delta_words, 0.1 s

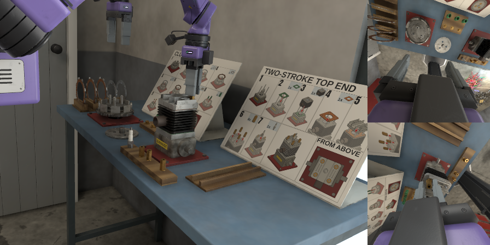R 40 173 933, 0 100 0, -39 0 -92, 22. L -220 67 1184, 0 100 0, 61 0 -79, 94. Base. Camera 371, 2 28 96, 100 -8 0

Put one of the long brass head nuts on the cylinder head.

R right 1 ccw 33 L right 1 near 1 B500500500
